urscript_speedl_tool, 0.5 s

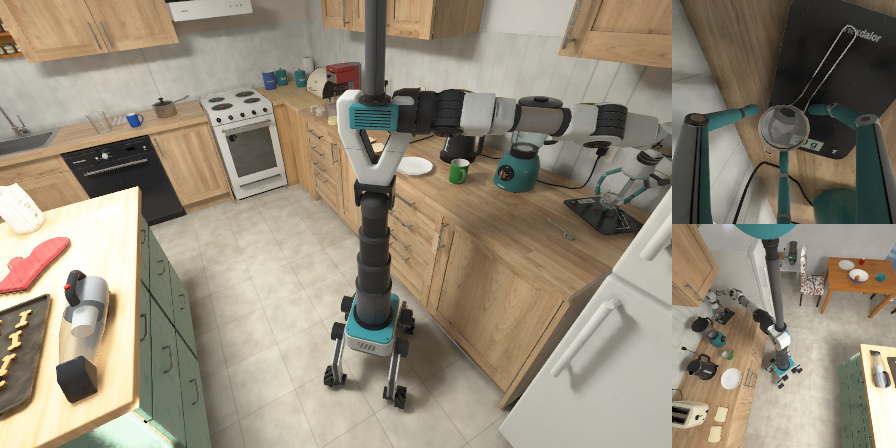R 1007 723 966, 4 97 24, -98 -1 17, 86, tips 0 -49 200, 42 25 199, -43 24 199. Base. Camera 763, -5 62 79, 100 7 0

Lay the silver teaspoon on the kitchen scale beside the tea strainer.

speedl(in_tool([-0.001, 0.003, -0.054, 0.00, 0.00, 0.00]), a=5)
rq_move(130)
set_thumb([0.000, 0.000, 0.000])
set_index([0.000, 0.000, 0.000])
set_middle([0.000, 0.000, 0.000])
set_base([0.000, 0.000, 0.000])
